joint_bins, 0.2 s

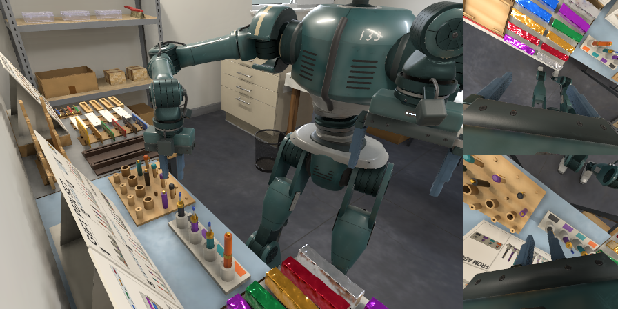R joints 67 57 -75 110 -103 90 21, 426 -256 935, 1 0 -100, -52 86 0, 28. L joints 107 54 -91 121 -75 96 -112, 371 200 1101, 0 0 -100, 0 -100 0, 110. Torso joints 439. Base. Camera 837 224 1355, -70 -51 -51, -60 80 2

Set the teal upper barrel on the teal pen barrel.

124 153 126 130 131 118 25 64 128 128 128 128 128 128 128 255 128 128 128 128
